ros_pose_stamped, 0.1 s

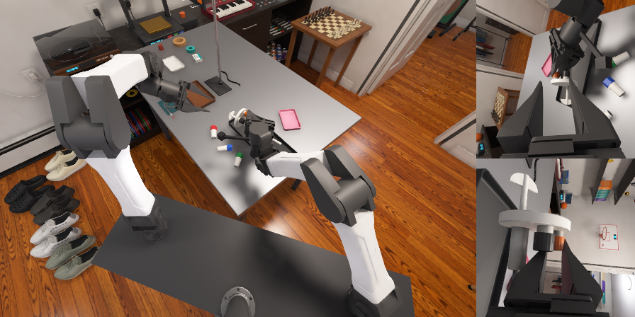R 537 147 133, 96 23 -15, 17 -7 98, 19. L 429 252 254, 34 -81 -48, -71 11 -69, 36. Camera 19 21 691, 49 16 -86, 31 -95 0
right_pose: {position: {x: 0.5374, y: 0.1468, z: 0.1332}, orientation: {x: 0.501, y: 0.569, z: 0.532, w: 0.377}}
right_gripper: {position: 0.0189}
left_pose: {position: {x: 0.4294, y: 0.2521, z: 0.2543}, orientation: {x: 0.435, y: -0.742, z: 0.506, w: 0.068}}
left_gripper: {position: 0.0360}

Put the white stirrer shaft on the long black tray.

right_pose: {position: {x: 0.5521, y: 0.1196, z: 0.1097}, orientation: {x: 0.543, y: 0.565, z: 0.510, w: 0.355}}
right_gripper: {position: 0.0142}
left_pose: {position: {x: 0.4295, y: 0.2522, z: 0.2555}, orientation: {x: 0.435, y: -0.742, z: 0.506, w: 0.068}}
